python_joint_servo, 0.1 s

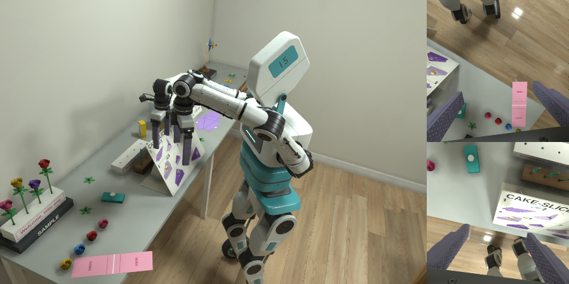R joints 109 25 -89 75 -75 104 87, 515 -143 326, 0 0 -100, -58 -82 0, 105. L joints 140 12 -125 58 -39 102 -144, 496 129 460, 0 0 -100, 0 100 0, 128. Torso joints 388. Base. Camera 747 1050 1175, -31 -76 -57, -95 31 10
right.servo_j([1.910, 0.445, -1.550, 1.313, -1.312, 1.809, 1.518])
right.gripper.move(0.105)
left.servo_j([2.451, 0.209, -2.180, 1.012, -0.678, 1.774, -2.521])
left.gripper.move(0.128)
torso.move(0.388)
base.move(0.000, 0.000, 0.000)

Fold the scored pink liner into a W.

right.servo_j([1.908, 0.438, -1.552, 1.301, -1.313, 1.809, 1.513])
left.servo_j([2.447, 0.208, -2.181, 1.004, -0.679, 1.777, -2.525])
base.move(0.034, 0.001, 0.074)
